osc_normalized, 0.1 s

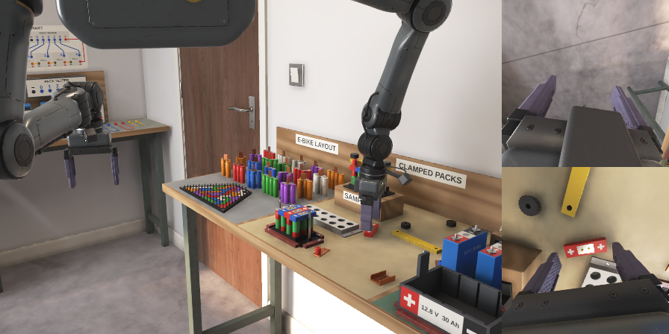R 208 -527 35, 0 0 -100, -79 61 0, 85. L 261 186 184, 0 0 -100, 0 -100 0, 94. Base. Camera -907 2 523, 95 -17 -27, -18 -98 -2

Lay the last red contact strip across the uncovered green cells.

[0.003, -0.004, -0.047, 0.000, 0.000, 0.000, -0.82, 0.000, 0.000, 0.000, 0.000, 0.000, 0.000, -1.00, 0.000, 0.000, 0.000]
